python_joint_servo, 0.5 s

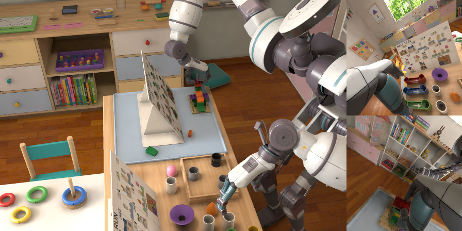R joints 24 130 -35 132 -48 64 28, 281 -486 106, 0 0 -100, -91 41 0, 13, tips 25 34 134, 26 80 136, 9 55 81. L joints 106 70 -59 126 65 -84 53, 661 299 273, 0 0 -100, -100 0 0, 119, tips 22 14 152, 30 -130 154, 6 -130 154. Torso joints 365. Camera 1243 889 1255, -39 -67 -63, -85 52 -2
right.servo_j([0.420, 2.266, -0.603, 2.304, -0.837, 1.112, 0.495])
right.gripper.move(0.013)
right.move_thumb(0.025, 0.034, 0.134)
right.move_index(0.026, 0.080, 0.136)
right.move_middle(0.009, 0.055, 0.081)
left.servo_j([1.843, 1.219, -1.024, 2.206, 1.130, -1.462, 0.924])
left.gripper.move(0.119)
left.move_thumb(0.022, 0.014, 0.152)
left.move_index(0.030, -0.130, 0.154)
left.move_middle(0.006, -0.130, 0.154)
torso.move(0.365)

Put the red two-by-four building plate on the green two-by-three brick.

right.servo_j([0.353, 2.274, -0.557, 2.311, -0.871, 1.095, 0.570])
right.gripper.move(0.000)
right.move_thumb(0.024, 0.037, 0.132)
right.move_index(0.026, 0.076, 0.134)
left.servo_j([1.844, 1.218, -1.024, 2.208, 1.130, -1.464, 0.926])
